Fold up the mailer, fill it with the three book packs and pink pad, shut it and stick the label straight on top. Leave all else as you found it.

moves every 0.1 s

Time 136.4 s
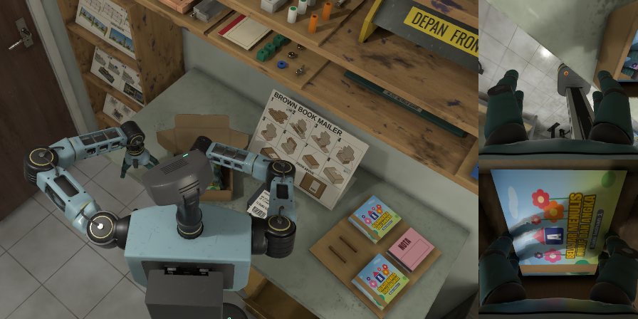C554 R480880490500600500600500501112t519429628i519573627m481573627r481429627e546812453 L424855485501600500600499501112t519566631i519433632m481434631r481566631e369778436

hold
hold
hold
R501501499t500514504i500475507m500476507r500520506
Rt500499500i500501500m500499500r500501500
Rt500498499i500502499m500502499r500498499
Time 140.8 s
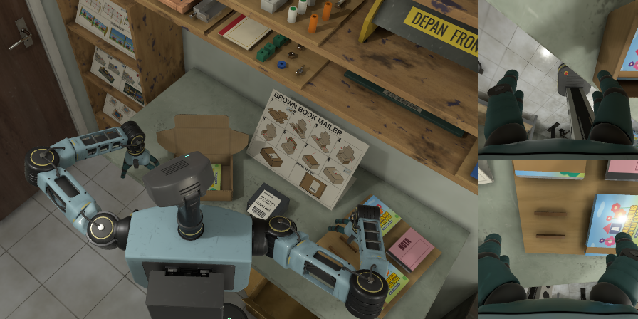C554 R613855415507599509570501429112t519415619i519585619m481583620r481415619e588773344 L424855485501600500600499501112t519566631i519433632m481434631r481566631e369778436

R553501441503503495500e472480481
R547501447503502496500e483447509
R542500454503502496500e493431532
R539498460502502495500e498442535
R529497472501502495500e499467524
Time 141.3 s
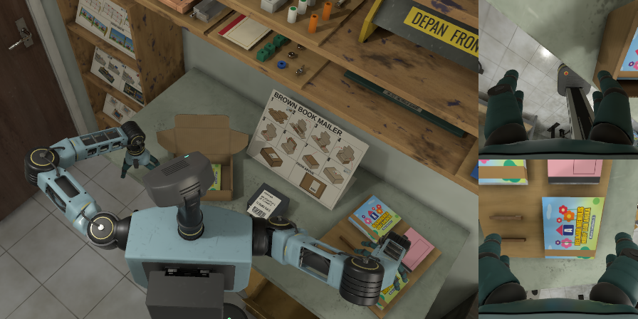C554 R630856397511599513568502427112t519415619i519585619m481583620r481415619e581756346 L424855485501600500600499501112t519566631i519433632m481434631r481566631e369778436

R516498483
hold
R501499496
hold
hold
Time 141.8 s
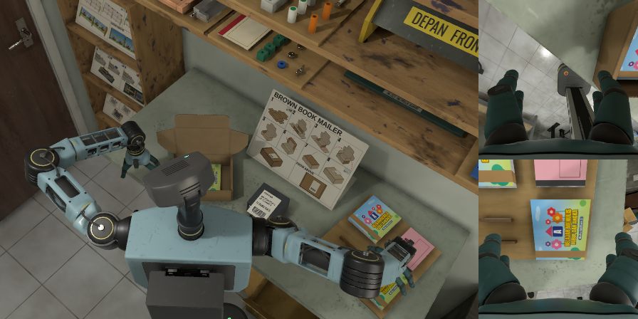C554 R635855393514598513568500426112t519415619i519585619m481583620r481415619e581752349 L424855485501600500600499501112t519566631i519433632m481434631r481566631e369778436

R497516497495500505500
R496532494491501511500
R496542492489501512500
R498543493491500510500
R498540495494500506500
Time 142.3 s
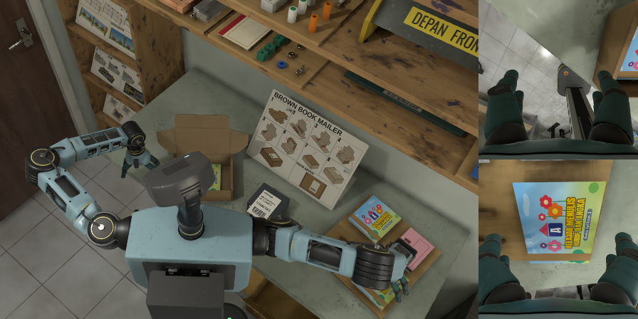C554 R634869391501600502567500426112t519415619i519585619m481583620r481415619e590758356 L425855485500600500600500501112t519566631i519433632m481434631r481566631e369778436

R498536497
R498524498
hold
hold
hold
R499500499
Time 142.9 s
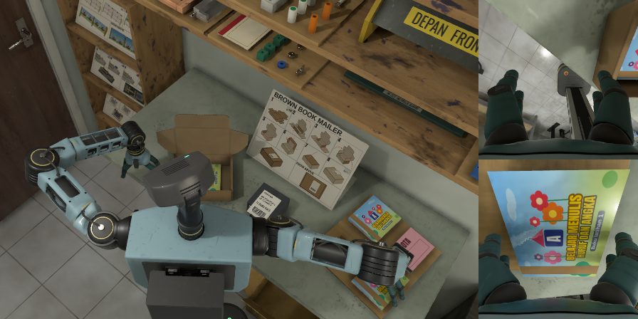C554 R633877391500600500567500426112t519415619i519585619m481583620r481415619e595763360 L424855485501600500600499501112t519566631i519433632m481434631r481566631e369778436

hold
hold
hold
R498499499
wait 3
Rt500506504i500494504m500494505r500506504
Rt500512508i500488508m500487508r500512508
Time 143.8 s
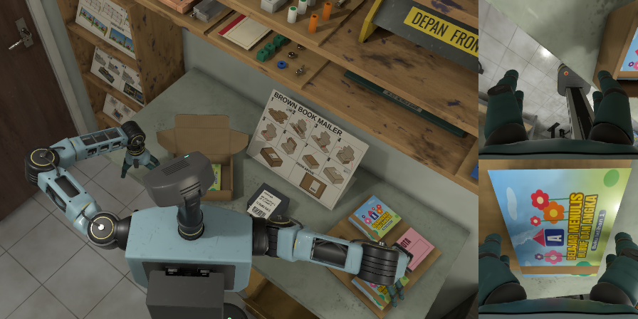C554 R633877391500600500567500426112t519416620i519584620m481583621r481416620e595763360 L425855485500600500600500501112t519566631i519433632m481434631r481566631e369778436

Rt500511507m500489507
Rt500513508i500489507m500486508r500509506
Rt500504502i500492504m500499501r500509504
Rt500511504i500484506m500484506r500517506
Rt500521506i500467508m500466508r500533508
Rt500530507i500452508m500451508r500546508
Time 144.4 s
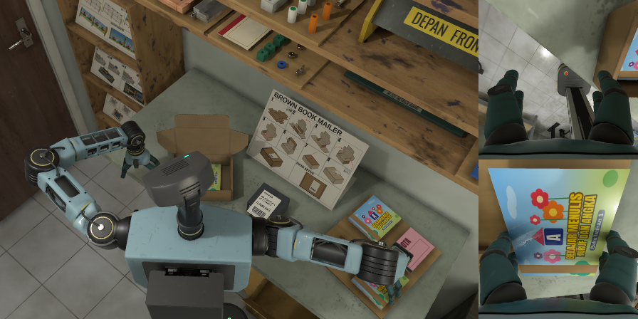C554 R633876391500600500567500426112t519428627i519574627m481573627r481427627e595763360 L424855485501600500600499501112t519566631i519433632m481434631r481566631e369778436

hold
Rt500529507
R499500499
R499490499
R499478499
R499460498
R496451501
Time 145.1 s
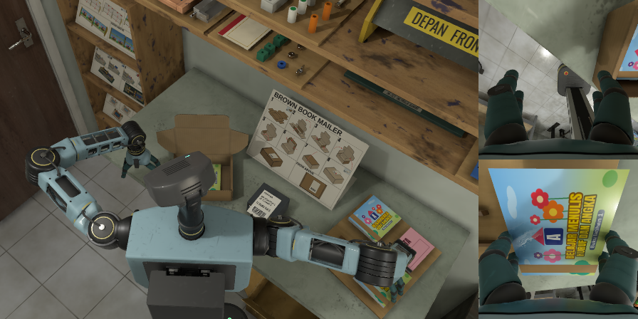C554 R633869391500600500567500426112t519429627i519573627m481573627r481428627e592759358 L425855485500600500600500501112t519566631i519433632m481434631r481566631e369778436

R482458516
R468473534500499500500e490481504
R457486547500498500500
R452491553501497501500
R450493554501497501500
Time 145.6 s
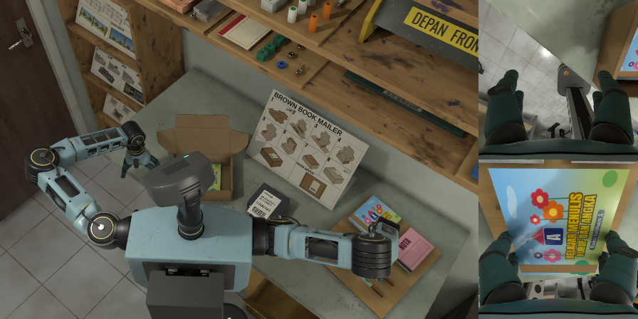C554 R619859406501600500569499427112t519429627i519573627m481573627r481428627e588751360 L425855485500600500600500501112t519566631i519433632m481434631r481566631e369778436

R449493554
R448493553501498501500
R448493554501497501500
R449493554
R449493555501497500500
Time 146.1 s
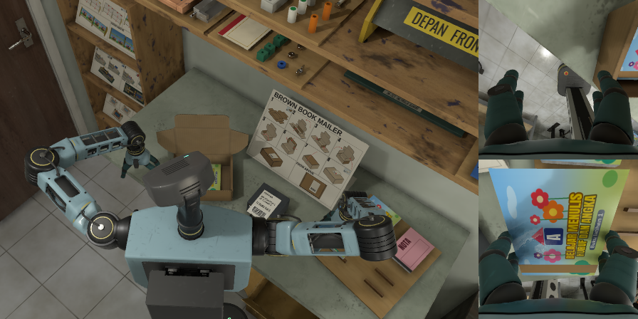C554 R598856428500600499571499430112t519429627i519573627m481573627r481428627e592749371 L424855485500600500600500501112t519566631i519433632m481434631r481566631e369778436

R449493554
R448494553501497500500e526531534
R444495548501494501500
R441497542501490501500
R442498534501488501500
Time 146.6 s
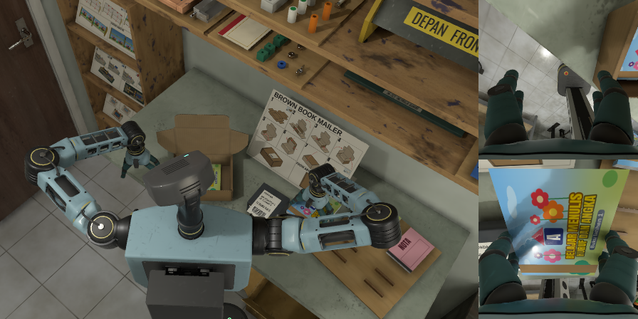C554 R575855448501600499577499437112t519429627i519573627m481573627r481428627e602762385 L424855485500600500600500501112t519566631i519433632m481434631r481566631e369778436

R445499528501488501500
R450499525502489501500e511611529
R450499525502489501500e494631534
R447499527501488501500e476622546
R440499530501486500500e464590560
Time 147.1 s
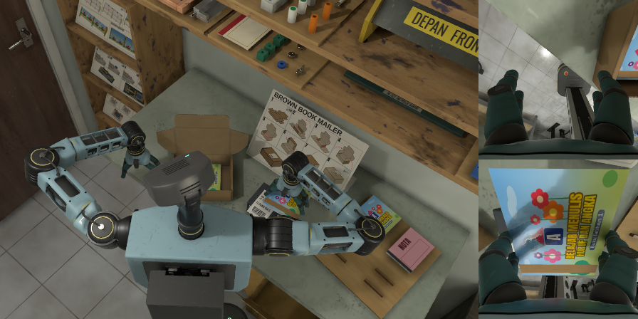C554 R554855459499600499587501450112t519429627i519573627m481573627r481428627e605805399 L425855485500600500600500501112t519566631i519433632m481434631r481566631e369778436

R433499532501484499500e460554569
R430498532501482499500e460526571
R430498531501481499500e461507568
R431499529501480500500e461494564
R432499528501480500500e459485560
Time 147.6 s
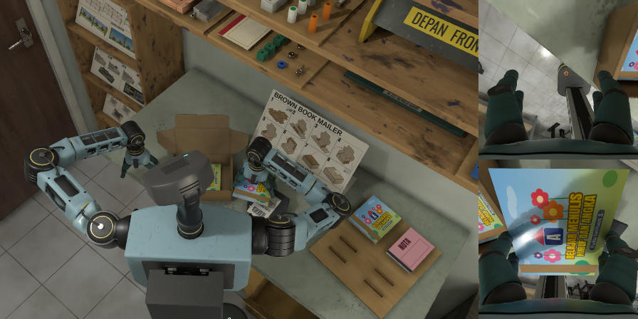C554 R525855472500600499597500474112t519429627i519573627m481573627r481428627e587819427 L424855485500600500600500501112t519566631i519433632m481434631r481566631e369778436

R432500528501480501500e457479556
R433500528501480501500e452482549
R435502527501483501500
R437503524501486501500
R439506520502491501500
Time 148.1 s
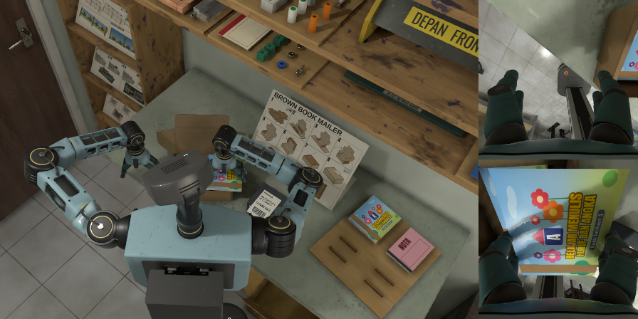C554 R498856484500600499600500498112t519429627i519573627m481573627r481428627e566813447 L424855485501600500600499501112t519566631i519433632m481434631r481566631e369778436

R442508516
R450509515
R458509514m500452507r500543507
R473507510
R487504506501500501500
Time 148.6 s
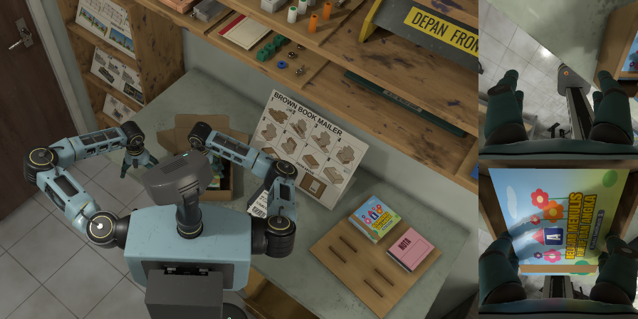C554 R479859489500600499600500501112t519429627i519573627m481573627r481428627e547812453 L424855485501600500600499501112t519566631i519433632m481434631r481566631e369778436

hold
hold
hold
hold
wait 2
R502499499
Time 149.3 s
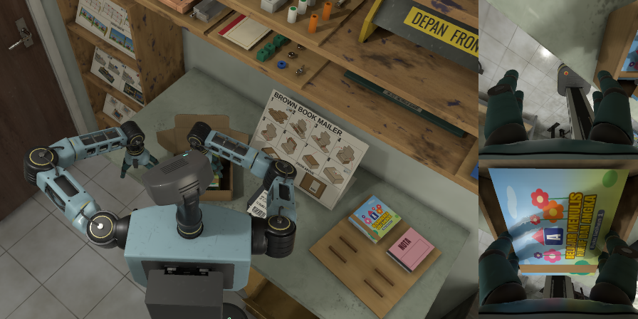C554 R478860490500600500600500501112t519429627i519573627m481573627r481428627e546812453 L424855485501600500600499501112t519566631i519433632m481434631r481566631e369778436

hold
hold
hold
R503512499
R504526499
R504536498
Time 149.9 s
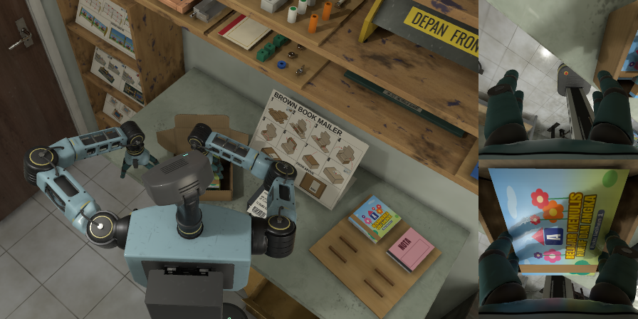C554 R479863490500600500600500501112t519429627i519573627m481573627r481428627e546814452 L424855485501600500600499501112t519566631i519433632m481434631r481566631e369778436

R503539498
R502536499
R501530499
R501519500
R501509499
